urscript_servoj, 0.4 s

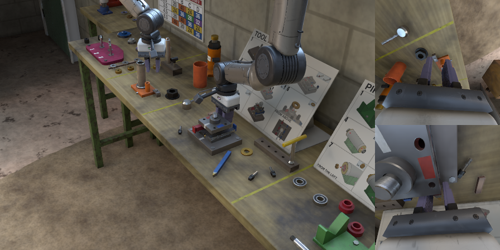R joints -6 7 -74 77 -3 -68 79, 73 28 50, -2 0 -100, 6 100 0, 25. L joints -52 50 -35 116 -6 -49 115, -40 310 164, 1 0 -100, -79 61 0, 24. Torso joints 710. Base. Camera -717 -904 818, 47 69 -55, 82 -57 -1
servoj([-0.1104, 0.1302, -1.2926, 1.3382, -0.0577, -1.1913, 1.3771]) # right
rq_move(188) # right
servoj([-0.9095, 0.8800, -0.6181, 2.0262, -0.1028, -0.8608, 2.0075]) # left
rq_move(190) # left
set_torso([0.710])
set_base([0.000, 0.000, 0.0000])

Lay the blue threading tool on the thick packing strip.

servoj([-0.1173, 0.1527, -1.2945, 1.4212, -0.0568, -1.2513, 1.3765]) # right
set_base([0.000, 0.000, -0.0001])
